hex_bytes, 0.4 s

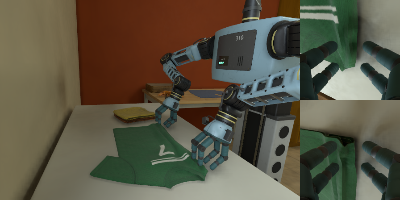R 77 294 837, -41 91 -13, 87 43 26, 34, tips 19 -25 131, 19 25 131, -19 25 131, -19 -25 131. L 181 294 488, -41 90 -12, 87 43 26, 34, tips 19 25 131, 19 -25 131, -19 -25 131, -19 25 131. Base. Camera 325, 1 21 98, 100 -4 0

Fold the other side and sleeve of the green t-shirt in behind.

8007F471470E7FA804B1C8008008008008008008008008008008008007FE7FC6EE6F87F9804B27800800800800800800800800800800800800800800800
